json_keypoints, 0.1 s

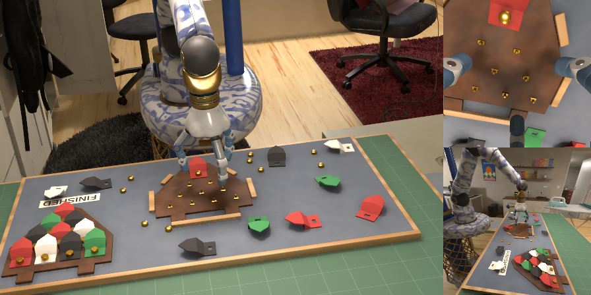R 488 20 77, -3 1 -100, 27 96 0, 89, tips 0 -58 147, 43 25 147, -44 26 147. Base. Camera 1541 -43 707, -87 7 -49, 12 99 -8
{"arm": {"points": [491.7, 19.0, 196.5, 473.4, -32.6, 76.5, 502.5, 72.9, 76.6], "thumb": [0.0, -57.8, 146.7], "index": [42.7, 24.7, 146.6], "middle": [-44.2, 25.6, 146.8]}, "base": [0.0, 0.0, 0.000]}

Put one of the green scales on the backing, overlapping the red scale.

{"arm": {"points": [521.2, 34.3, 195.2, 510.1, -10.0, 75.2, 522.7, 80.6, 75.4], "thumb": [0.0, -49.8, 146.7], "index": [33.7, 19.7, 146.6], "middle": [-34.2, 19.6, 146.8]}, "base": [-0.1, 0.0, 0.000]}
